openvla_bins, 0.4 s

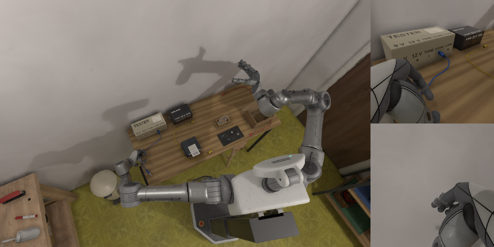R 264 -260 1008, -90 -44 4, 41 -79 45, 104, tips 9 -10 133, 25 112 135, 7 113 135, -11 113 131. L -284 248 1480, 56 33 75, 11 88 -47, 10, tips 17 -32 122, 18 -69 124, 7 -47 80, -11 -44 71. Base. Camera 1521, 4 -43 -90

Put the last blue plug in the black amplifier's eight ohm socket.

128 128 128 128 128 128 255 128 128 128 128 128 128 128 128 128 128 128 128 116 158 115 132 166 199 25 128 128 128 128 128 128 128 128 128 128 128 128 128 128 128
